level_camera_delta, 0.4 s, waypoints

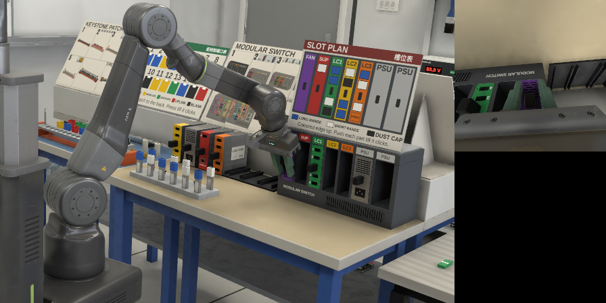R 191 494 1830, 30 89 33, -74 0 67, 28. Base. Camera 574, 2 24 97, 100 -7 0

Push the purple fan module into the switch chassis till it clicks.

R472497474500500500500 B500500500
